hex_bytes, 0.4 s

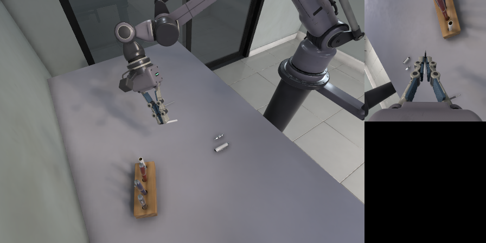R -62 433 358, 34 82 -47, -88 45 15, 5. Camera 585, -1 78 62, 100 1 0

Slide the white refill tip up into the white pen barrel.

A647FE781875B7D46EFF8
